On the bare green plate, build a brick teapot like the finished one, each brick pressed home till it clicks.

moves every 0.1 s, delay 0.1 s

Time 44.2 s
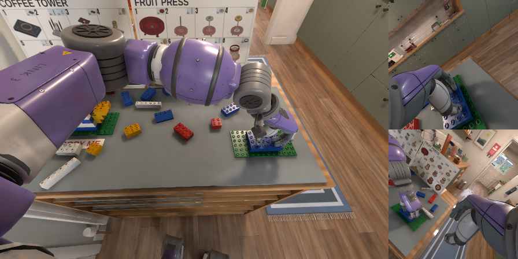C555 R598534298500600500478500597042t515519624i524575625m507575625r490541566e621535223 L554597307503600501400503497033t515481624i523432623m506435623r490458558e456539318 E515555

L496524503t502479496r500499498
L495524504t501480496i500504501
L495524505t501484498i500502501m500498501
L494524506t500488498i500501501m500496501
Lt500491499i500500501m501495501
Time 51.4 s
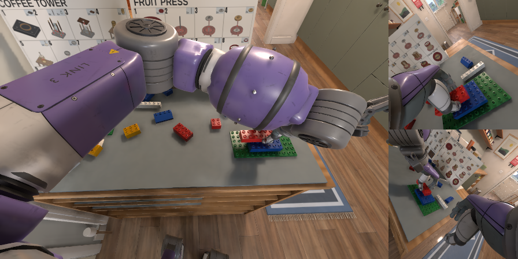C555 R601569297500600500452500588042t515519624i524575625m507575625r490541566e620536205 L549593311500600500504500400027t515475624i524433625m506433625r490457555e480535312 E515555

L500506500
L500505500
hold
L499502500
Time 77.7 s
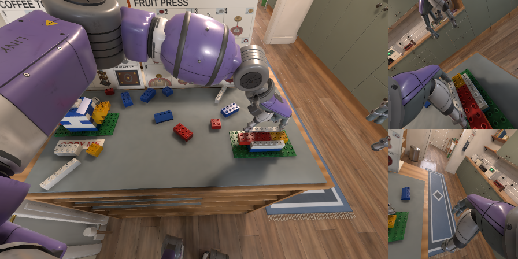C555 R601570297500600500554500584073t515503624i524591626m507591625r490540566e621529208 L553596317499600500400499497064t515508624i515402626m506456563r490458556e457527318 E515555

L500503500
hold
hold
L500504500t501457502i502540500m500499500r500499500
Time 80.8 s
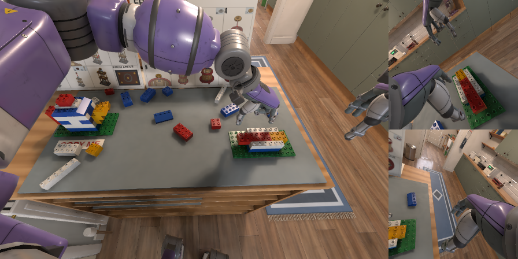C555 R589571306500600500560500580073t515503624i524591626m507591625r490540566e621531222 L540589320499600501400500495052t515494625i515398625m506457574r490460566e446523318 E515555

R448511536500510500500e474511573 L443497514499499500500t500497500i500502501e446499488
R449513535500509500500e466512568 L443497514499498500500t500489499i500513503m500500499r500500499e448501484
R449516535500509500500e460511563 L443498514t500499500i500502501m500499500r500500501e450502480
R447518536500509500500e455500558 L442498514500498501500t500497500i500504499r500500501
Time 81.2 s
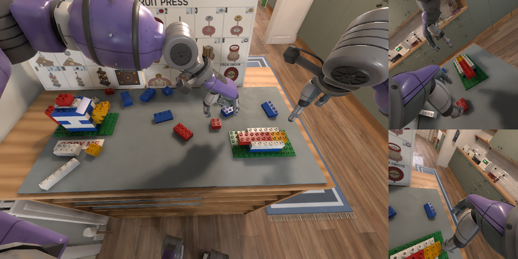C555 R567576321499600499572501570073t515503624i524591626m507591625r490540566e610536254 L515587327500600500400500493038t515484624i515405627m506457574r490460566e422522313 E515555

R446519537500509500500e450490554 L441498515500498501500t500499500i500505498m500500501
R448518535501509500500e448489546 L442499515499498500500i500508499
R452518533501509500500e446495538 L443501515i500510500r500500499
R456518530500508500500e447502530 L443501515500498501500t500498500i500513500
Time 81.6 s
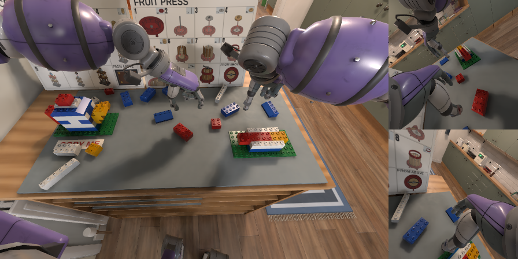C555 R544584337500600499581501558073t515503624i524591626m507591625r490540566e589534277 L489586333500600500401500490034t515483624i515411625m506457574r490460567e402524302 E515555

R469518521500505500500 L443502514i500512500
R482519512501503500500 L442503514500498501500t500491499i500509500m500500499
R493518505 L444503514500498500500t502474493i502523495m500500497r500500497
R498517502 L443504515500498500500t500499500i500503500m499500500r500500501
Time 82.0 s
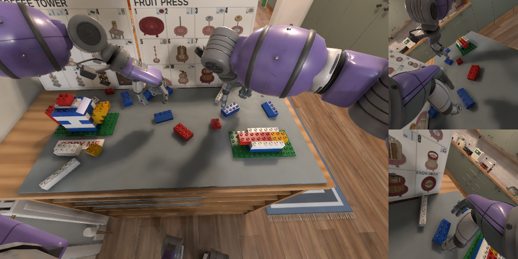C555 R532592346500600499585500552073t515503624i524591626m507591625r490540566e571536287 L464587340500600500401500487021t515477624i515426625m506457574r490460566e389527289 E515555

R500511500 L442505515t499509502i499495501m500500501r500500501
L443506515500499501500
L443506515500498501500t500507501
R500500500 L443506514500498500500
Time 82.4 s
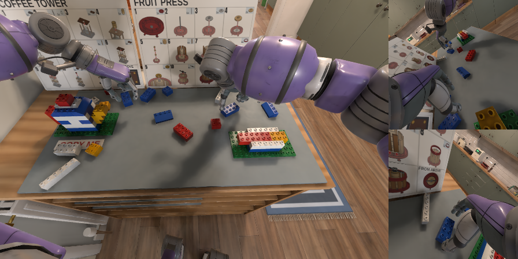C555 R532596346500600500585500552073t515503624i524591626m507591625r490540566e570539287 L438590346500600500401500484024t515480625i515426626m506457574r490460566e384529281 E515555

L448506513500498500500e499499500
L454506512
L468505509500499501500
L483507504
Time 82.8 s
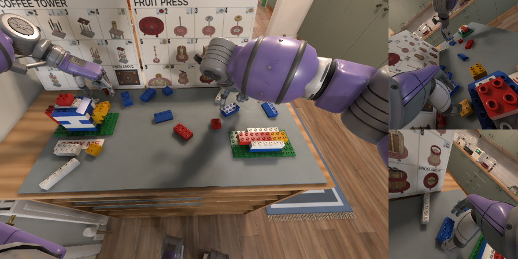C555 R532596346500600500585500552073t515503624i524591626m507591625r490540566e570539287 L416592352500600500402500482025t515481624i515425626m506457574r490460566e383529280 E515555

L493509502
L499510501
L501507500
hold
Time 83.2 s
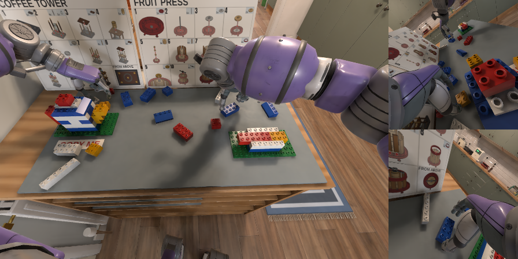C555 R532596346500600500585500552073t515503624i524591626m507591625r490540566e570539287 L413596353500600500402500482025t515481624i515425626m506457574r490460566e384530281 E515555

hold
hold
R500508500
R500516500t500504500i500498500m499497500
R500518500t500506500i500496500m499495500
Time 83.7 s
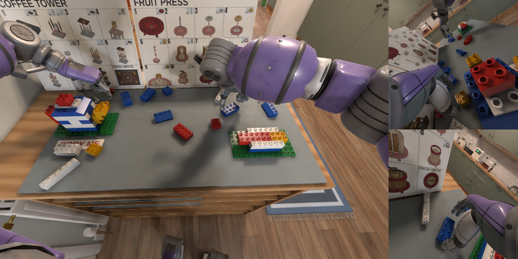C555 R532597346500600500585500552073t515503624i524591626m507591625r490540566e570540287 L413596352500600500402500482025t515481624i515425626m506457574r490460566e384530281 E515555

R500514500i500496500m500495500
R500508500t500505500i500495500m500495500
Rt500505500i500495500m500495500
R500500500t499500500i500495500m500499500
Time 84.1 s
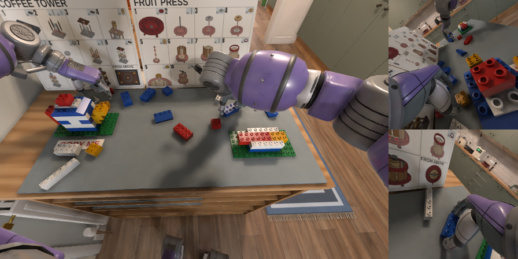C555 R532603346500600500585500552063t515508624i524586626m506586625r490540566e569543286 L413596352500600500402500482025t515481624i515425626m506457574r490460566e384530281 E515555

Rt500503500i500499500m500499500
Rt500511500i499497500m500496500r500500498
Rt501519499i499493500m500492499r500500497
Rt501520498i499492499m500491498
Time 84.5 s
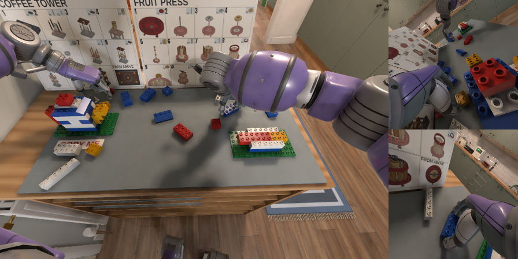C555 R532603346500600500585500552060t515510624i524584626m506584625r490540565e569543286 L413596352500600500402500482025t515481624i515425626m506457574r490460566e384530281 E515555

Rt501520497i499490499m500490498r500500497
R501499500r500500497
R501491500t501519498
R501483499500499500500r500500497e504488501
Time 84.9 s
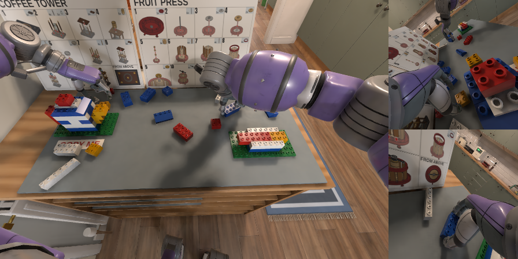C555 R532603346500600500585500552058t515511624i523584625m506584625r490540561e569543286 L413596352500600500402500482025t515481624i515425626m506457574r490460566e384530281 E515555

R505481494500494500500
R510482488500489500500
R518483479500481500500r500501498
R525483471499474500500
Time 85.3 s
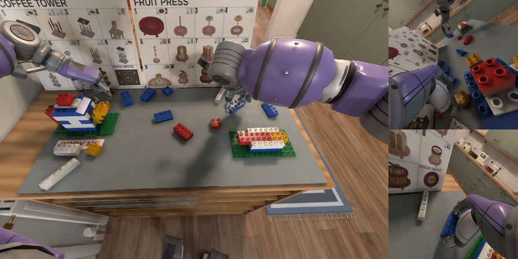C555 R535594342500600500578500563059t515510624i523584625m506584625r490540559e576538284 L413596352500600500402500482025t515481624i515425626m506457574r490460566e384530281 E515555

R529484466499471500500e556484462
R529483465500470500500r500501499e554483455
R529485464500469500500e553486446
R529489464499469500500e546490441
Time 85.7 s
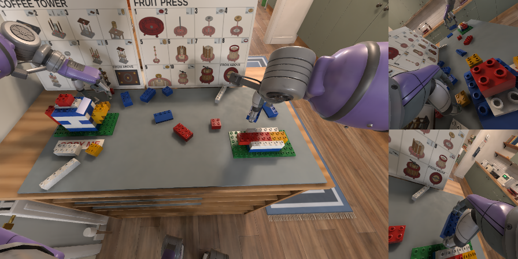C555 R548587327500600501543499590059t515510624i523584625m506584625r490542557e599532269 L413596352500600500402500482025t515481624i515425626m506457574r490460566e384530281 E515555

R527492467499471500500r500501499
R525496470499474500500
R517499480499482500500
R510500489500490501500
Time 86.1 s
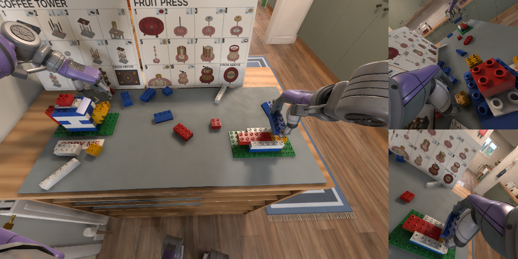C555 R559584313501600500503500600059t515510624i523584625m506584625r490543556e616529243 L413596353500600500402500482025t515481624i515425626m506457574r490460566e384531281 E515555

R504505496500496501500 L499500501
R502509498
R500507500
R500502500499500500500
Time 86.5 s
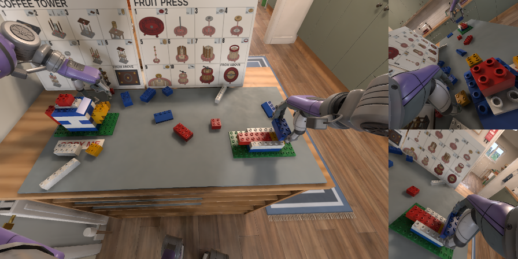C555 R561587311500600500497500600059t515510624i523584625m506584625r490543556e618530236 L413596353500600500402500482025t515481624i515425626m506457574r490460566e384530281 E515555

R500500500
hold
hold
R499506500501499500500
R498511500
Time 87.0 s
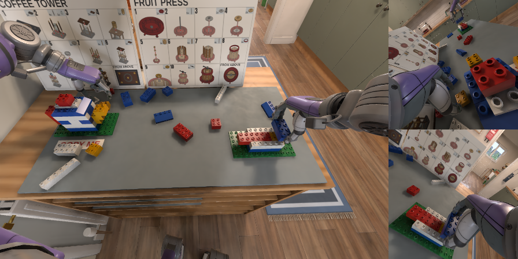C555 R561587311500600499497500600059t515510624i523584625m506584625r490543556e618530237 L413596353500600500402500482025t515481624i515425626m506457574r490460566e384531281 E515555

R499511500
R500508500
R500506500
R500505500
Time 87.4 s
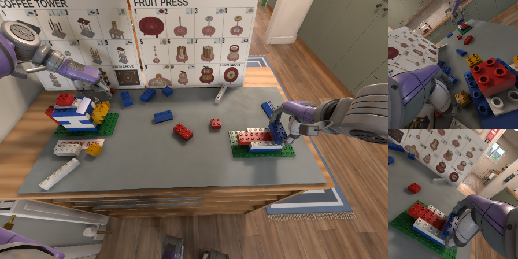C555 R560591311500600500496500600059t515510624i523584625m506584625r490543556e618532237 L413596353500600500402500482025t515481624i515425626m506457574r490460566e384530281 E515555

hold
hold
hold
R500501499
R500499499
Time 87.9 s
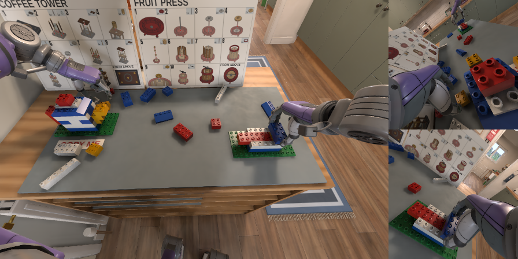C555 R560591311500600500496500600058t515510624i523584625m506584625r490543556e618532237 L413596353500600500402500482025t515481624i515425626m506457574r490460566e384531281 E515555

R500499499
hold
R500501499500501499500
R500503499
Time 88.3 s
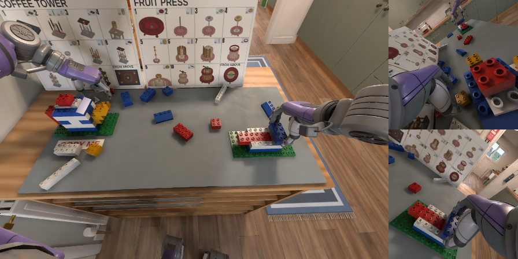C555 R560591311500600500496500600059t515510624i523584625m506584625r490543556e618532237 L413596353500600500402500482025t515481624i515425626m506457574r490460566e384531281 E515555

R499503499500500500500
hold
R500502500
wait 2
R500505500t502531494i500485499m499485497
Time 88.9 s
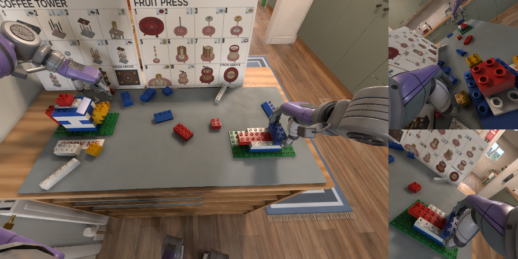C555 R560591311501600500497500600059t515510624i523584625m506584625r490543556e618532237 L413596353500600500402500482025t515481624i515425626m506457574r490460566e384531281 E515555

R501508500t503541489i499480497m499480495
R501511499t503542488
R501515499t503543488i499479497m500479495
R501518500t504543488i498478497e499502503
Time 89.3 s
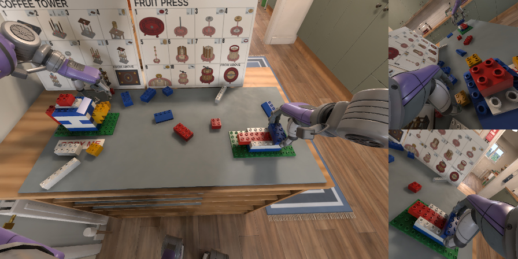C555 R560592311501600501497499600057t515511624i524583625m506583624r490543556e618533237 L413596353500600500402500482025t515481624i515425626m506457574r490460566e384531282 E515555

R501518500e500502502
Re500506500
hold
hold
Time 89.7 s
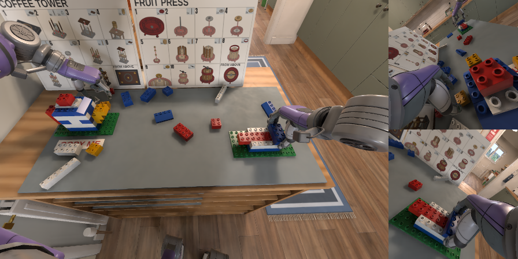C555 R560595311500600501497499600057t514510624i523582625m506582624r490543556e618533238 L413596353500600500402500482025t515481624i515425626m506457574r490460566e384531282 E515555

hold
R501500499t502523497i500489499m500490499 L500508501
R501492499t500499500i500499500m500499500 L500516501t500497500i500504500
R500492500i500501500m500501500 L500517501t500494500i500507500
R500495500t500499500 L500513500
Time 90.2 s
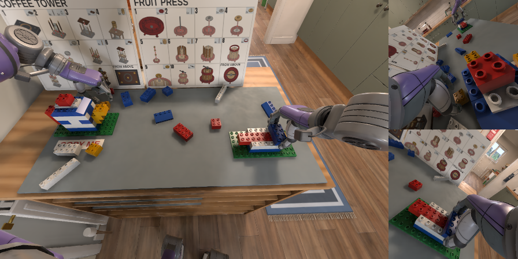C555 R560593311500600500497500600059t515509624i523583625m506583625r490543556e618533237 L413599352500600500402500482024t515480624i515426626m506457574r490460566e384531282 E515555

Rt500499500i500502500m500502500 L500508500t500495500i500507500
R500499500t500499500i500503500m500502500 Lt500499500i500507500
Rt500492499i500508500m500508500r500498504 Lt500497499i501505499
Rt500494500r500499505 Lt501489497i502511496m500500498r500500498
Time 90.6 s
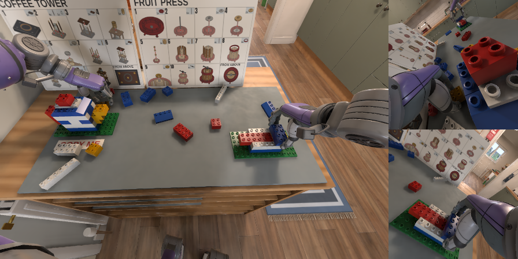C555 R560592311501600500497500600064t515506624i523585625m506585624r490543556e618532237 L413603353500600500402500482017t515476625i515432626m506457574r490460566e385532283 E515555

Rt500497500i500503500m500504500r500499505 Lt501482495i502517494m500500497r500500497
Rm500500501r500499506 Lt501480494i502518494m500500497
R500500500 Lt501481495m500500497r500500497
Rt501501500r500499504 Lm500500497r500500497
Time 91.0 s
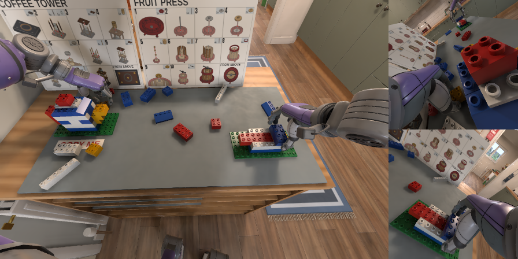C555 R560592311501600500497500600075t514502624i523591625m506591625r490541562e618532237 L413603353500600500402500482015t515475624i515434625m507456572r490460563e385532283 E515555

R500498500 L500499500m500500497
R500487500 L501492500m500500497r500500497
R501477500t500504500i500497500m500497500 L503486499501499499500
R504475498t500510500i500491500m500492500 L511485497501497499500m500500497r500499497
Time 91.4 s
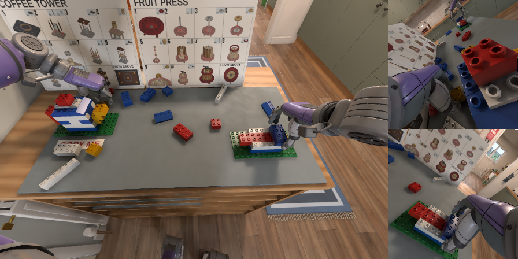C555 R560590311500600500497500600074t515502624i523591625m506591626r490540566e618531237 L413602353500600500402500482015t515475624i515434625m507456568r490460560e385532282 E515555

R510477496500499500500t500514500i500487500m500488500 L522487494500494500500
R527479492500497500500t500513500i500488500m500488500 L538489490499490500500m500500497r500499498
R542480487500495500500t500503500i500499500m500499499 L551490486499486500500
R553480483500495500500t500508500i500497500m500497499r500500498 L559489484500485500500
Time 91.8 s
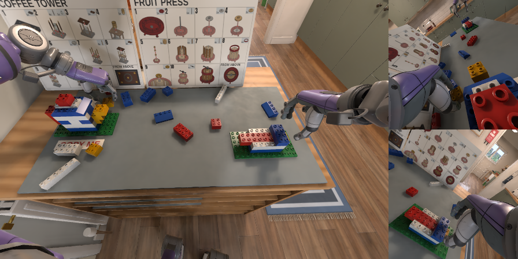C555 R566579309501600500495500600049t515515624i523578625m506579626r490540566e620528229 L423596350500600500404500472015t515475624i515434625m507456565r490459557e382530278 E515555

R560479481500494500500t500501500i500497500m500497500r500500501 L561489483500484500500m500499499r500499499
R561481481499494500500t500503500i500497500m500497500r500501500 L561490483500483499500e502496506
R561483482499494500500t500509498i500493499m500493499r500500498 L562491484500483499500e507494514
R558488482500494500500t500501500i500499500m500499500r500499500 L562490484500484499500e514495523
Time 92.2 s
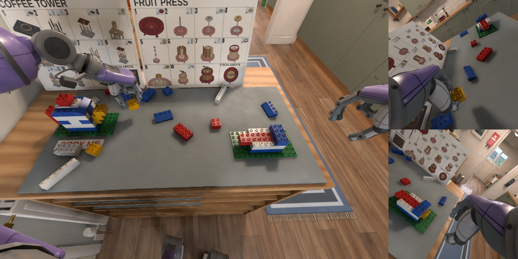C555 R590571301500600500486500599042t515519624i523575625m506576625r490540566e621527207 L449592343499600500413499451015t515475624i515434625m507456563r490458556e381529277 E515555

R551494484500494500500t500498500r500499501 L561491484500484499500e521495531
R537498488500496500500 L561492484500483499500
R522501493499497500500 L561492484500483500500
R510505497 L561491484500483500500
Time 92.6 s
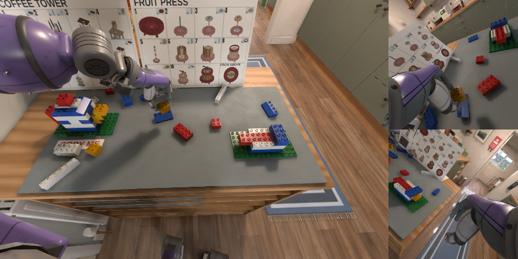C555 R612567294499600501479499598039t515520624i523574625m506575625r490540566e619527197 L476588336500600500427500431015t515475624i515434625m507455563r490457556e390527290 E515555

R503509500500500499500 L560492485500483499500e554496544
R501507500 L561494485500483499500e564496542
L561494484500483499500e573497536
L562496483500483500500e578499530
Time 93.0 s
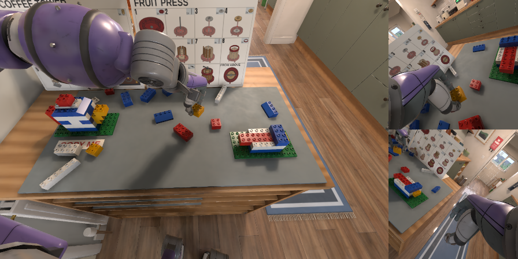C555 R615570293500600500478500597040t515519624i523574625m506575625r490540566e619527197 L503584329500600501447500416015t515475624i515434625m507455563r490457556e414526309 E515555

L561496484500484500500e580499520
L561497484500484500500e581501510
L561495484501484499500e581501500
L560499483500484500500e579503491
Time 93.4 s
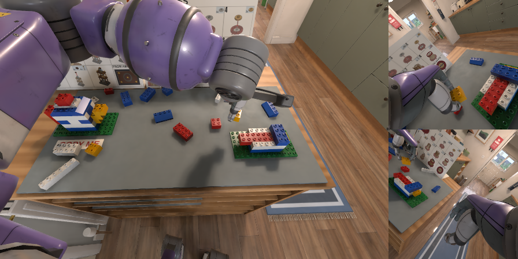C555 R615569293500600500478500597040t515519624i523574625m506575625r490540566e619527196 L530582322500600500470500405015t515475624i515434625m507455563r490457556e449525318 E515555

L562499482500484500500e577504483
L559500483500485500500e570505477
L551500485501487499500e559504474
L536500490501491499500
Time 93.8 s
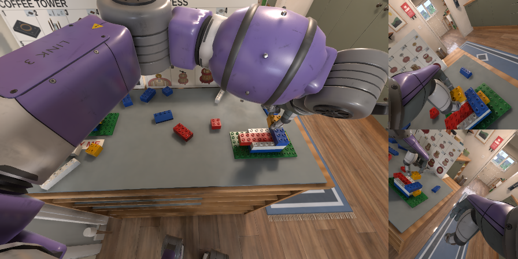C555 R615570293500600500478500597040t515519624i523574625m506575625r490540566e619527197 L556582314499600500494500400015t515475624i515434625m507455563r490457556e482527311 E515555

L522501494501495499500
L509506498500498500500
L502508500
L500506501
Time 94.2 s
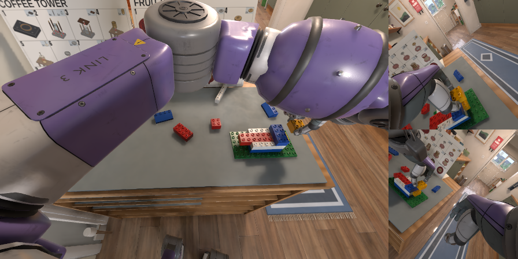C555 R615570293500600500478500597040t515519624i523574625m506575625r490540566e619527197 L567583311499600500504500400015t515475624i515434625m507455563r490457556e495528304 E515555

hold
hold
hold
hold
L500504499500500499500
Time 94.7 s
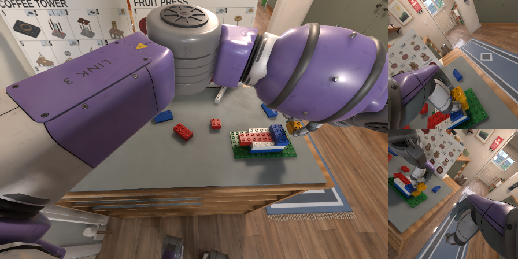C555 R615570293500600500478500597040t515519624i523574625m506575625r490540566e619527197 L567584311499600500503500400015t515475624i515434625m507455563r490457556e495529304 E515555

L501508499499501498500
L501512499e498512501
L500514500500500500500e500517499
L499511500e500514499
